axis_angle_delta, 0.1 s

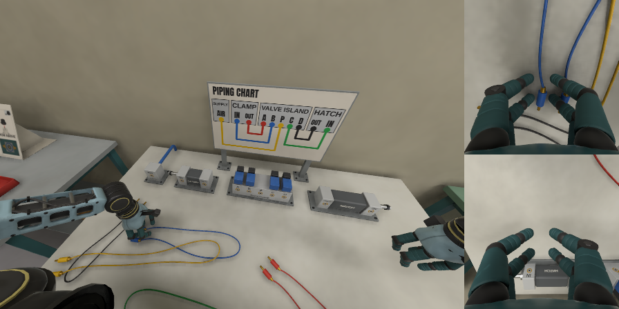R 332 -420 158, 0 0 -100, 0 100 0, 22, tips 19 -19 131, 19 19 131, -19 19 131, -19 -19 131. L 307 389 15, 0 0 -100, -97 -24 0, 23, tips 19 20 131, 19 -19 131, -19 -19 131, -19 19 131. Base. Head 11 43. Camera 133 15 629, 72 14 -68, 19 -98 0

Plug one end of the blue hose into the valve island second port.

right position: 0.0 0.0 0.0; gripper: 2.3; thumb: 0.0 -0.1 0.0; index: 0.0 0.0 0.0; middle: 0.0 0.0 0.0; ring: 0.0 0.0 0.0
left position: 0.0 0.0 -0.1; gripper: 1.7; thumb: 0.0 -0.4 0.0; index: 0.0 0.5 0.0; middle: 0.0 0.5 0.0; ring: 0.0 -0.5 0.0
base: 0.0 0.0 0.0
